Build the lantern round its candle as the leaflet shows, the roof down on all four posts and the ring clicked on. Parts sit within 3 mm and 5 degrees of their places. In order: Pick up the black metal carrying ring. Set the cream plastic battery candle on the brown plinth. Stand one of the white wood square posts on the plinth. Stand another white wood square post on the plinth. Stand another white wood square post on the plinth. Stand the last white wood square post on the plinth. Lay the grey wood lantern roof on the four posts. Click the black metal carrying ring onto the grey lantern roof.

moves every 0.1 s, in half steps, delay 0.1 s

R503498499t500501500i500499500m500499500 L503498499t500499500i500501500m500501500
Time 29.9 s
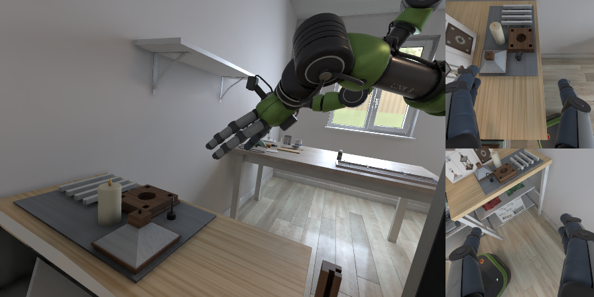C512 R534523485440564453445510583126t500425646i512574647m488574647e630476478 L503522363441575530553507585126t500575645i512426647m488426647e613478344

R497496501504504500500t500509500i500491500m500491500 L511500511499498497500t500491500i500509500m500509500
R492490503509508499500t500512500i500488500m500488500 L525502532499494493500t500488500i500512500m500512500
R482482507517516501500t500511499i500489499m500489499 L544504560497488486500t500489500i500511500m500511500
R475474513523522501500t500510499i500490499m500490499 L562506585497484481500t500489500i500511500m500511500
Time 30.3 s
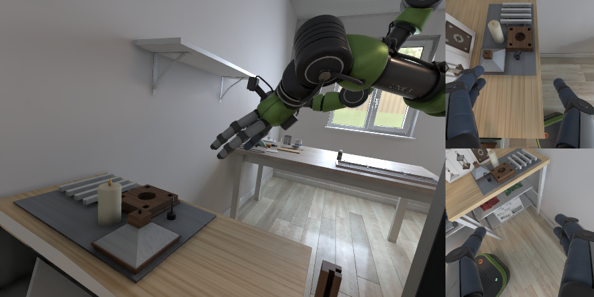C512 R533523485439566456447508585111t500435646i512563647m488563647e630477478 L505522366443577529551506586111t500565646i512436647m488436647e614479345

R470470515528528501500t500511500i500489500m500489500 L574506603497480477500t500489500i500511500m500511500
R464466518532530501500t500512500i500488500m500488500 L581508612497478475500t500489500i500511500m500511500
R463466517532532501500t500512500i500488500m500488500 L584508616498478473500t500489500i500511500m500511500
R461466516535532500500t500502500i500499500m500499500 L584508616501476472500t500489500i500511500m500511500
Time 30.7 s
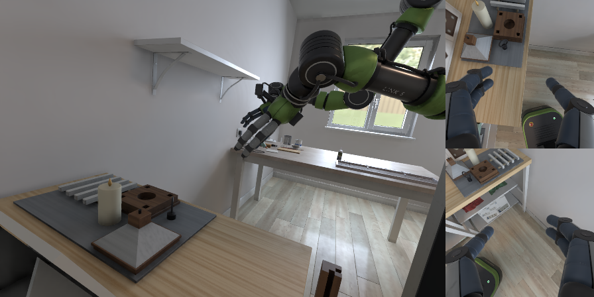C512 R528518488434571476460494592084t500449645i512550647m488550647e632478474 L516523382450584521542502591085t500552646i512449647m488449647e622481349

R461466516534532501500t500510500i500492500m500492500 L584510616504476471500t500489500i500511500m500511500
R461466516534532501500t500504500i500495500m500495500 L584510616506476470500t500489500i500511500m500511500
R463466515532530501500t500505500 L583510617509476469500t500489500i500512500m500512500
R463466515530530500500t500509499i500493500m500493500 L583510617511474468500t500488500i500512500m500512500
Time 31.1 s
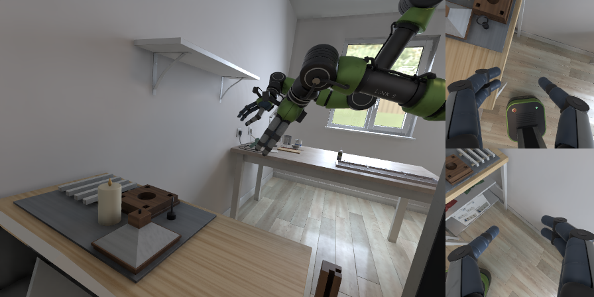C512 R521514491432573502477476594069t500457646i512543647m488543647e633479471 L529525401462591516529495596059t500539646i512462647m488462647e628482353

R469470513528526501500t500520497i500486499m500486499 L581510617511474468500t500488500i500512500m500512500
R474476511523520501500t500499500i500501500m500501500 L581508617512474466500t500487500i500513500m500513500
R484484506514514502500i500505500m500505500 L578508618511476463500t500495499i500504499m500504499
R492490503508508501500 L576506619510480461500t500484494i500512496m500512496
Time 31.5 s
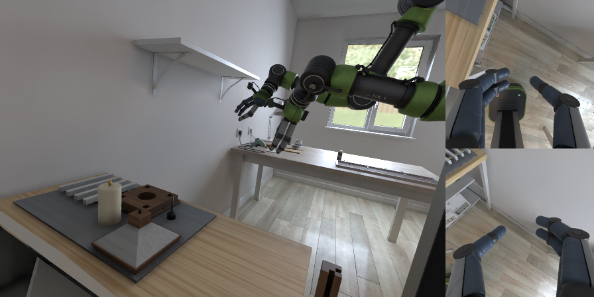C512 R515509494433571522490462592059t500462645i512538647m488538647e631478469 L543527422478596517511485598028t500523646i512477647m488478647e630482356

Ri500503500m500503500 L570504623506480459500t500495499i500504499m500504499
L566504626504478460500t500487495i500511497m500511497
L558498631500472465500t500504503i500499502m500499502
L548494633497466471500t500496500i500503500m500503500
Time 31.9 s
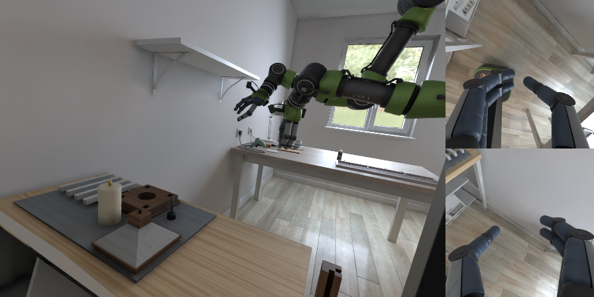C512 R515509494433570525492460591066t500458645i512541647m488541647e631478468 L554528442497598518495482598010t500513642i512486645m488486645e625481363

L541490634495462476500t500507503i500496502m500496502
L534488631494462478500
L530488615494466482500
L522488592495472487500
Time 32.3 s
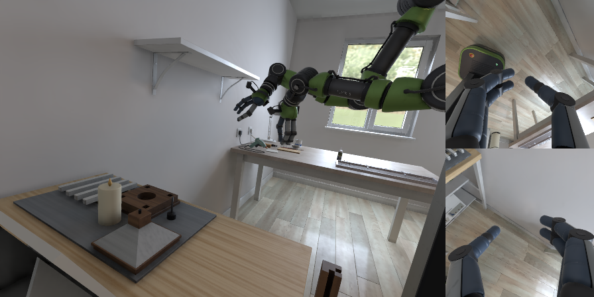C512 R515509494433570525492460591066t500458645i512541647m488541647e631479468 L558527461506599515475487596018t500518645i512483646m488483646e621478372

L516490561497480492500
hold
L506496511
hold
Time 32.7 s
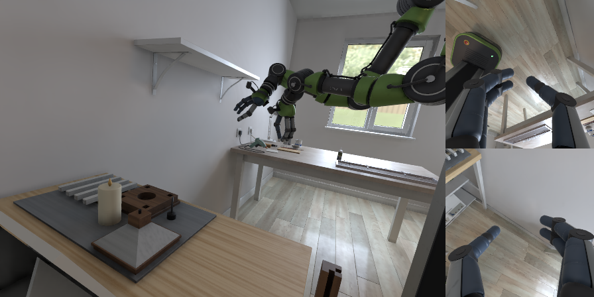C512 R515509495433570525492460591066t500458645i512541647m488541647e631479468 L561526471509599514465490593020t500519645i512482646m488482646e617474380

hold
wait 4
R504496495 L502498494
hold
hold
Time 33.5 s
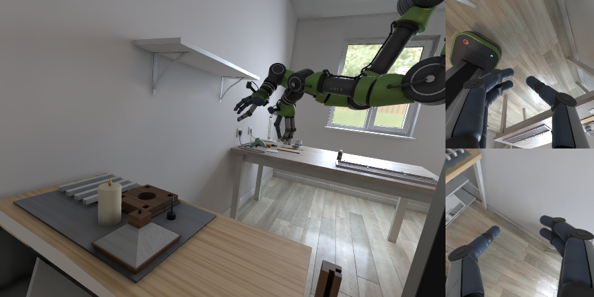C512 R515509494433570525492460591066t500458645i512541647m488541647e631479468 L561526471509599514464490593020t500519645i512482646m488482646e617474380

hold
R502498496
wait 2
B500500501
B502498508
B505496520
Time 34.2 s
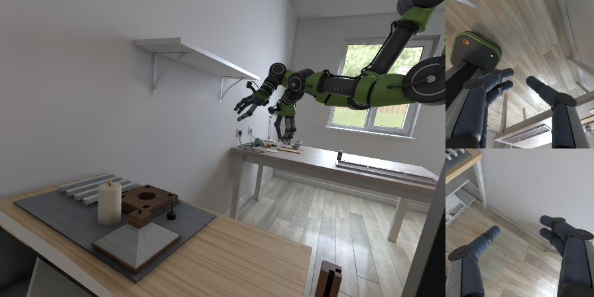C512 R515509494433570524492460591066t500458645i512541647m488541647e631479468 L561526471509599514464490593020t500519645i512482646m488482646e618474380

B509493534
R498500499 B512490546
B514488556
B517486565
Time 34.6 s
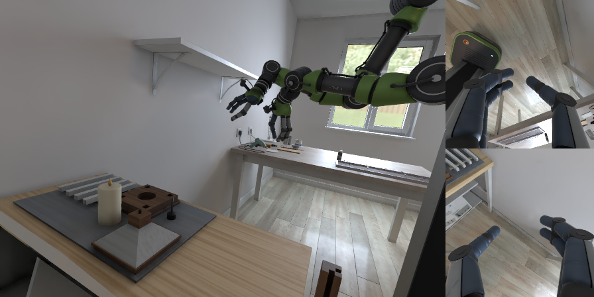C512 R504508482431570518483460590066t500458645i512541647m488541647e622479467 L552526464507599515456490589020t500519645i512482646m488482646e617474379

B519485571
B519485575
B519485575
B519485574
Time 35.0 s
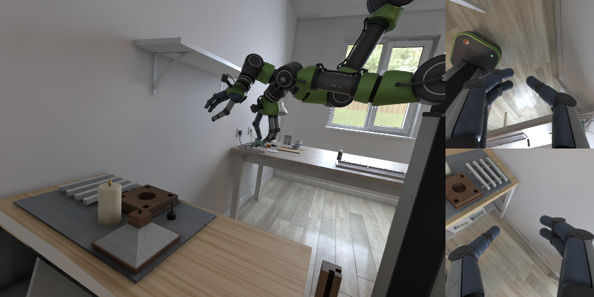C512 R484509453429570504465461585066t500458645i512541647m488541647e602479463 L534526445504599516438490578020t500519645i512482646m488482646e615474375

B518486569
B516487562
B514489553
B511491543
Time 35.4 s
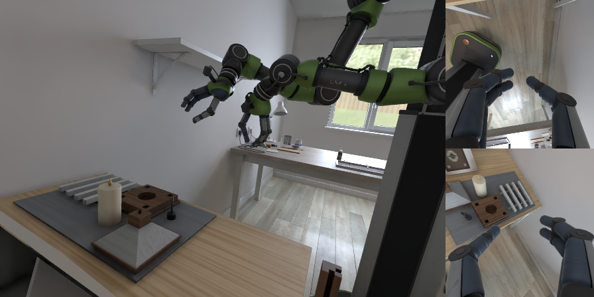C512 R469509417430570488447460575066t500458645i512541647m488541647e581479452 L520526420501599517422490562020t500519645i512482646m488482646e615475370

B507494530
B503497516
B502497506
B502492507
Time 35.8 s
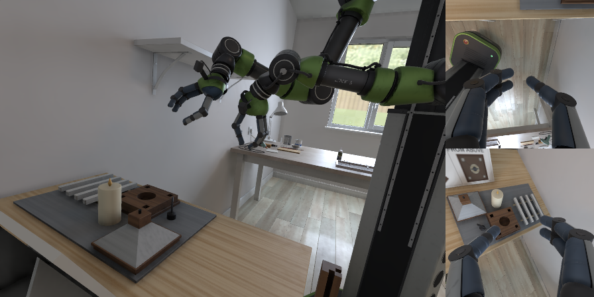C512 R466509404431571482441460571066t500458645i512541647m488541647e576479449 L517526411499599517418490556020t500519645i512482646m488482646e615475369

B504485514
B506476522
B508468529
B511461535
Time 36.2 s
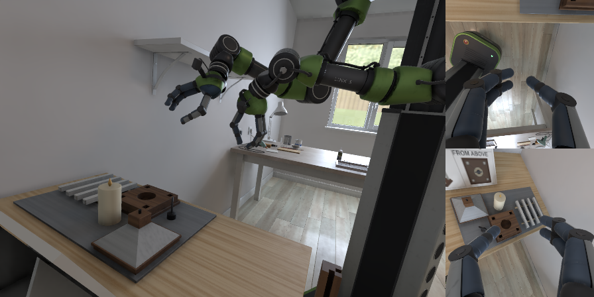C512 R464508401432570480439460568066t500458645i512541647m488541647e571479451 L514526410498599517416489553020t500519645i512482646m488482646e613474372

B513455541
B514449547
B515445552
B517442554
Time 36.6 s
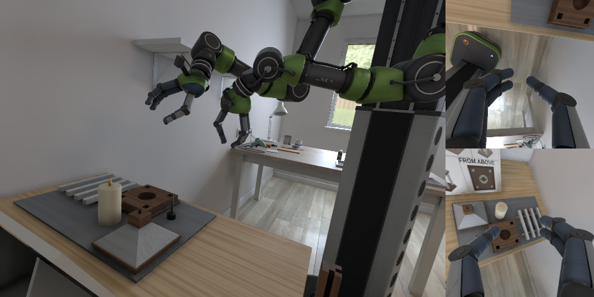C512 R452508394435570472431460560066t500458645i512541647m488541647e554479456 L501526409497599516410490542020t500519645i512482646m488482646e605474383

B518440556
B519439558
B519438558
B518439557
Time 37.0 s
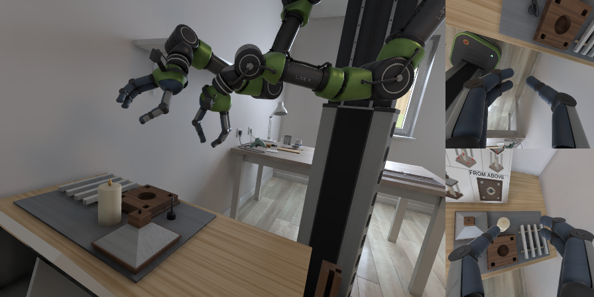C512 R440508381441570461422460548066t500458645i512541647m488541647e530479458 L486526404494599516404490527020t500519645i512482646m488482646e593474395

B517442555
B516445552
B515449547
B513454542
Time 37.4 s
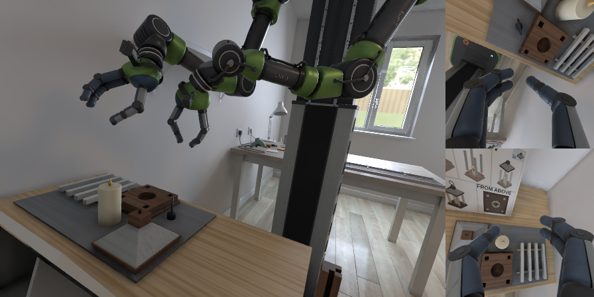C512 R430509366448570452415461534066t500458645i512541647m488541647e506479457 L471526396492599514401490510020t500519645i512482646m488482646e579474405

B511461537
B508468531
B506475523
B504483516
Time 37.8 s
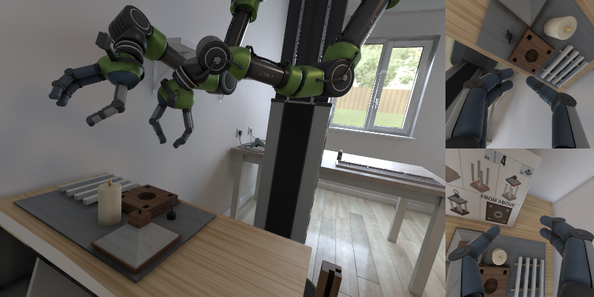C512 R425509354454571446411461524066t500458645i512541647m488541647e488479454 L462526389490599513401490498020t500519645i512482646m488482646e567475411

B503491508
hold
hold
hold
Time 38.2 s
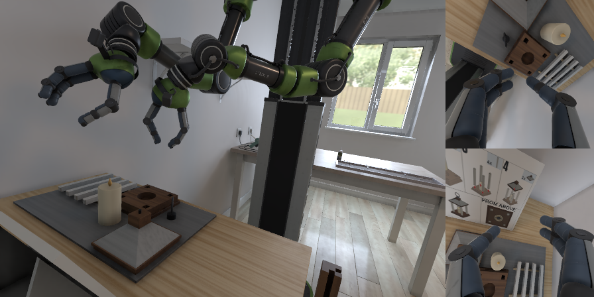C512 R424508352455570445411460522066t500458645i512541647m488541647e486479453 L460526387490599513401490496020t500519645i512482646m488482646e565475412

hold
hold
R493516521499500497500 L506520496497496497500
R489534541495498496500 L515544489493492495500
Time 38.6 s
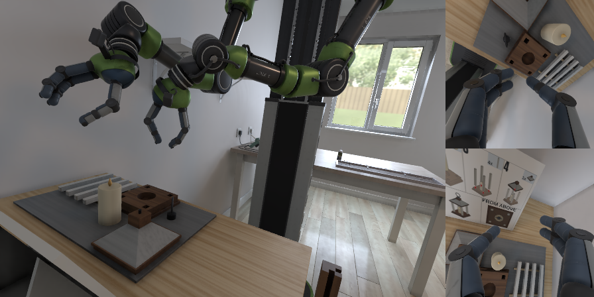C512 R424508351455570445411460522066t500458645i512541647m488541647e486479453 L461526387489599513401490496020t500519645i512482646m488482646e565474412

R484558569493496491500 L525576482490488492500
R478572588489496489500 L532598476487484490500
R474582602484494487500 L535608474486484487500
R473584606479494487500 L534608475486484487500
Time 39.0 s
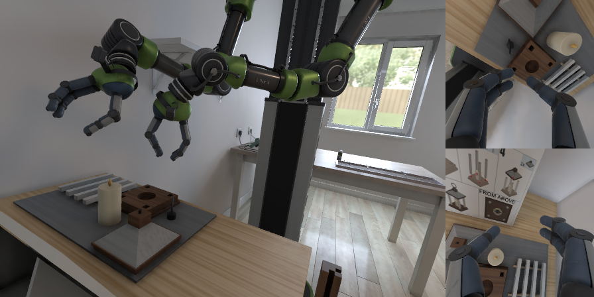C512 R421516360459571442409465521066t500458645i512541647m488541647e487480459 L463536385493599509401494491020t500519645i512482646m488482646e565475412

R483576597478494486500 L529590478487486490500
R493558578477496488500 L522570483490488493500
R501536550483498493500 L515542489493492495500
hold
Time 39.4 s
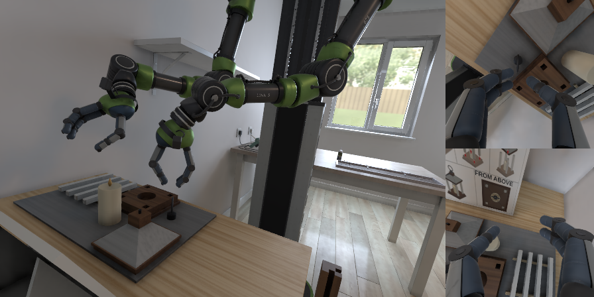C512 R417529375467566433406475522066t500458645i512541647m488541647e490482467 L468552381499600502401499483020t500519645i512482646m488482646e565474412

hold
hold
R504498502
hold
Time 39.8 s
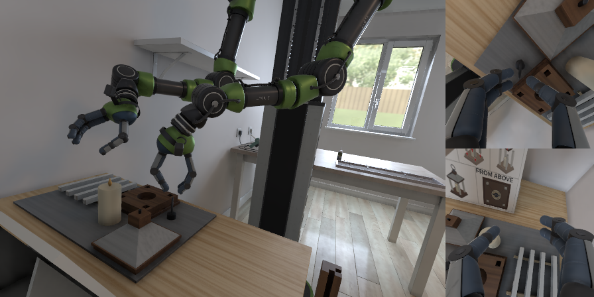C512 R418531378468564430405477522066t500458645i512541647m488541647e491482468 L469555380500600500402500481020t500519645i512482646m488482646e564474412

L502502501
L502518501
L502538501499502502500
L502558501
L502566501
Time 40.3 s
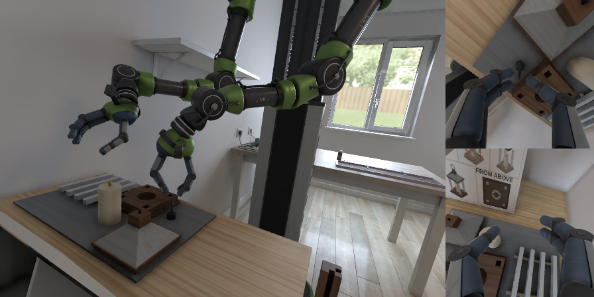C512 R418531378468564430405477522066t500458645i512541647m488541647e491482468 L469557380500600500402500481020t500519645i512482646m488482646e563474412

L502564501
L504554502
L504536502
hold
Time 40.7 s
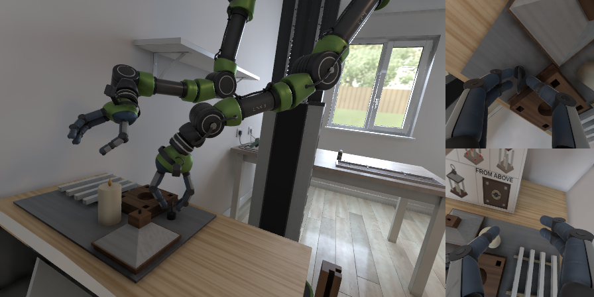C512 R418531378468564430405477522066t500458645i512541647m488541647e491482468 L469567380500600500402500482020t500519645i512482646m488482646e558470410

hold
hold
hold
hold
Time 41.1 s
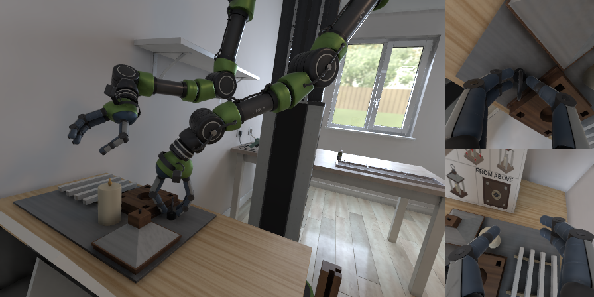C512 R418531378468564430405477522066t500458645i512541647m488541647e491482468 L469570380500600500402500482020t500519645i512482646m488482646e556469409

Lt500495500i500505500m500505500
hold
Lt500495500i500505500m500505500
Lt500495500i500505500m500505500
Lt500495500i500505500m500505500
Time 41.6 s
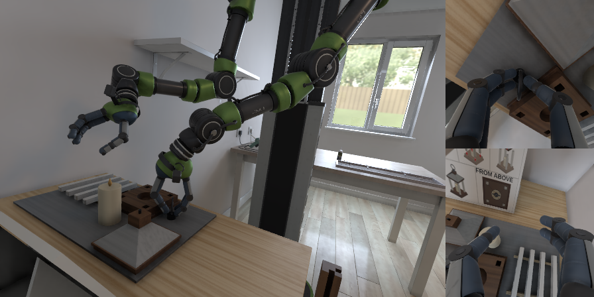C512 R418531378468564430405477522066t500458645i512541647m488541647e491482468 L469570380500600500402500482010t500514645i512487647m488487647e556469409

Lt500495500i500505500m500505500
Lt500495500i500500499m500502500
Lt500494500i500500499m500500499
Lt500494498i500506498m500505498
Lt500491495i500511496m500509496
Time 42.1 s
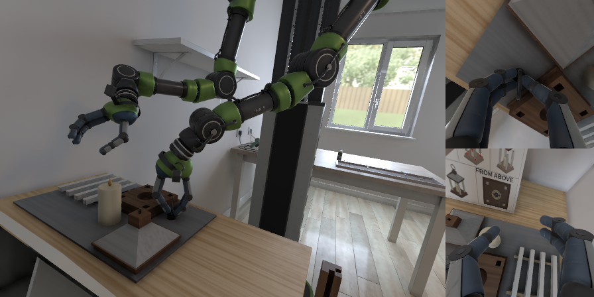C512 R418531378468564430405477522066t500458645i512541647m488541647e491482468 L469570380500600500402500482005t500510646i512487647m488488647e556469409

Lt500493496i500509497m500508497
Lt500492496i500509497m500508497
Lt500491496i500510497m500509497
Lt500490495
Lt500489495i500511496m500510496
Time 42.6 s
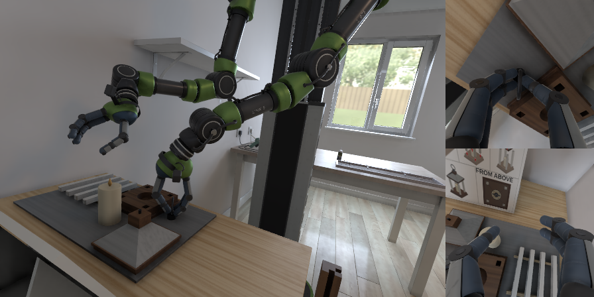C512 R418531378468564430405477522066t500458645i512541647m488541647e491482468 L469570380500600500402500482005t500511646i512488647m488489647e556469409

hold
Lt500487494i500512495m500511495
R511504505498500499500 L503488499
R527518509493504495500 L503466499t500486493i500513495m500512495
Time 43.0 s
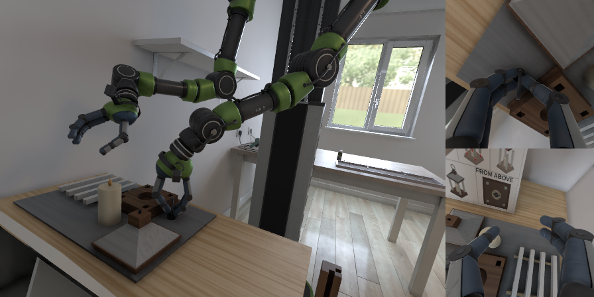C512 R418531378468564430405477522066t500458645i512541647m488541647e491482468 L469570380500600500402500482005t500511646i512488647m488489647e556469409

R548534516489506489500 L511442485501500503500t500485492i500514494m500513494
R569550522485510483500 L530430460506498502500
R582558528482512481500 L548432431509498504500t500483492i500515494m500514494
R588564528480514481500 L561446406513496505500i500516493m500515493
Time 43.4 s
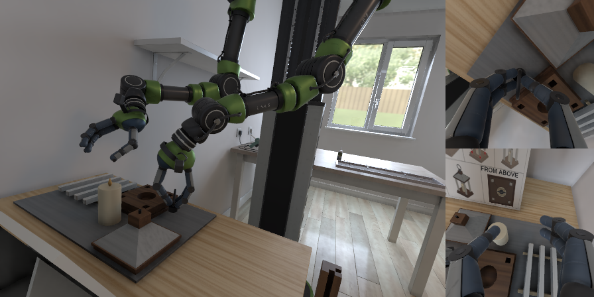C512 R426538381470562427405486528066t500458645i512541647m488541647e498483473 L472560375499600502402499481005t500511645i512488647m488489647e564474410

R581560525482512481500 L569458392515494506500t500482491i500517493m500516493
R565548521485510485500 L572466385517494505500
R544532514489506489500 L573468383517494505500t500480490i500518492m500517492
R526518511 L573470383516494504500
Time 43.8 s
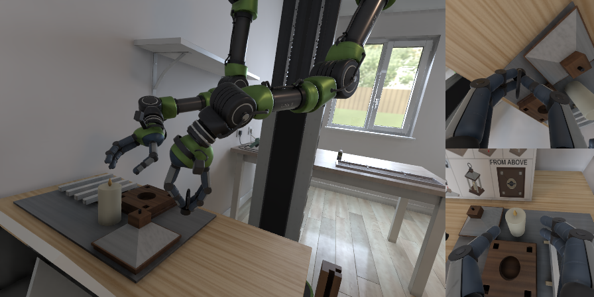C512 R437546385471558424406497534066t500458645i512541647m488541647e504484477 L482555360496599510402498478005t500511645i512488648m488489647e570475406

R511506505 L575470384515494506500t500479489i500519491m500518492
L575470384515494506500
L574470386515494506500t500477488i500520491m500519491
L572472391516494504500t500476487i500521490m500520490
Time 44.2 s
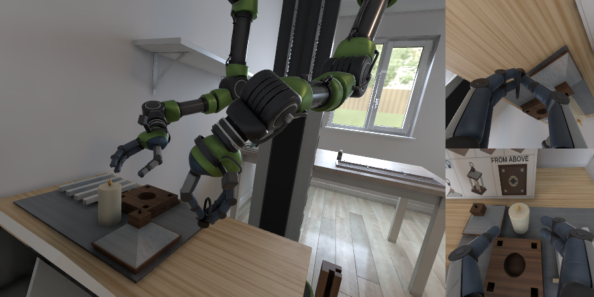C512 R439547385471557423406499535066t500458645i512541647m488541647e506484478 L495550340491598519403496475005t500511645i512488648m488489647e574473395

L563474403514494504500
L552480424512496503500t500475486i500522489m500521489
L535484448507496503500
L521490472t500474485i500524489m500522489
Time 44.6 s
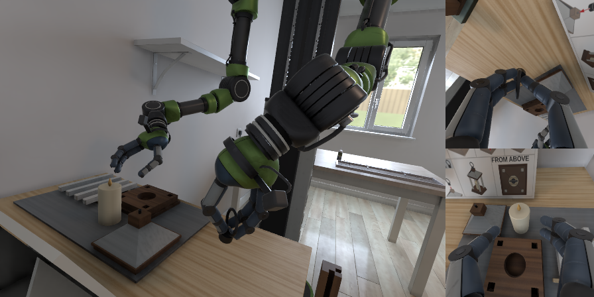C512 R439547385471558424406499535066t500458645i512541647m488541647e506484478 L503547327488596525404496472004t500511645i512488648m488489647e574470387

hold
Lt500472484i500525488m500524488
hold
Lt500471482i500526486m500525487
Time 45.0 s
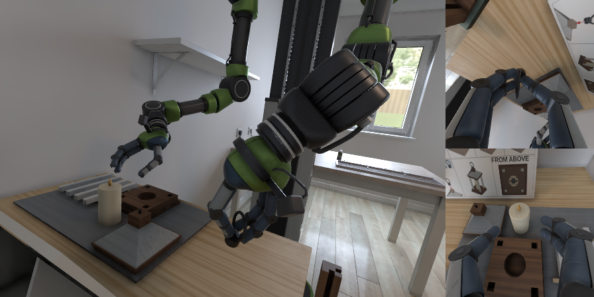C512 R439547385471557423406499535066t500458645i512541647m488541647e506484478 L504546325488596526404496471004t500510645i512488648m488489647e575469385

hold
R498506495 Lt500470481i500527485m500526486
R494516482
R489528469
R485534459
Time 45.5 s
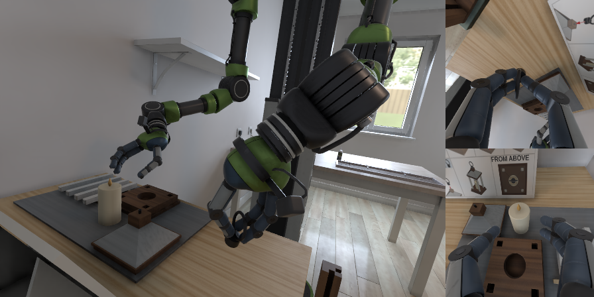C512 R438548384471558424406499535066t500458645i512541647m488541647e505484477 L504546325488596526404496471004t500510645i512488648m488489647e575469385

R484540456
R483542454499502502500
R484540456
R488536462
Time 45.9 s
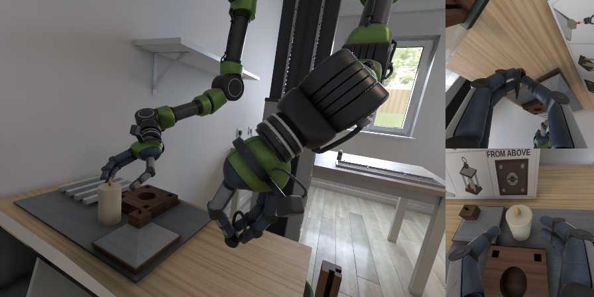C512 R435556376470557423406499535066t500458645i512541647m488541647e496483470 L504546325488596526404496471004t500510645i512488648m488489647e575469385

R490526472
hold
hold
hold
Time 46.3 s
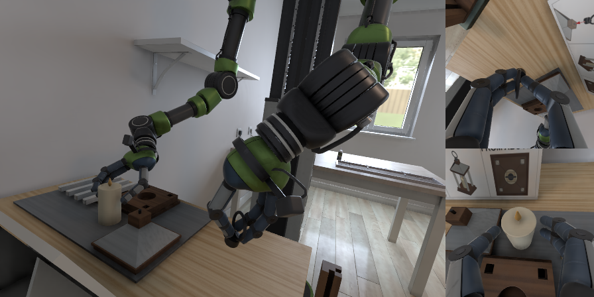C512 R434560372470557424407498535066t500458645i512541647m488541647e492482467 L504546325488596526404496471004t500510645i512488648m488489647e575469385

hold
hold
Rt500505500i500495500m500495500
hold
Rt500505500i500495500m500495500
